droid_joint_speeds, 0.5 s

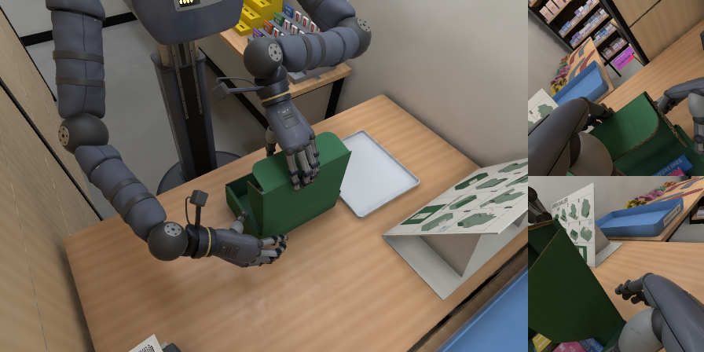R joints 32 25 -30 63 97 -59 -12, 576 -100 84, -32 76 -56, 92 39 0, 96, tips 18 -9 124, 22 102 126, 4 102 125, -13 103 121, -28 102 104. L joints 62 14 -73 104 24 -95 74, 538 -29 219, 9 0 -100, -100 2 -9, 94, tips 15 8 124, 21 -102 125, 4 -101 125, -13 -102 122, -28 -101 104. Torso joints 780. Base. Camera 856 -308 734, -50 36 -79, 54 84 4

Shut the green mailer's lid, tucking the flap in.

[0.00, 0.00, 0.00, 0.00, 0.00, 0.00, 0.00, 0.01, -0.004, 0.000, -0.001, 0.000, 0.000, 0.000, 0.000, 0.000, 0.000, 0.000, 0.000, 0.000, 0.000, 0.000, 0.000, -0.12, 0.02, -0.06, 0.33, -0.05, -0.26, 0.17, 0.11, 0.000, -0.015, 0.003, 0.000, 0.004, 0.001, 0.000, 0.004, 0.000, 0.000, 0.010, 0.000, 0.000, 0.007, 0.004, -0.001, 0.000, 0.000, 0.000]
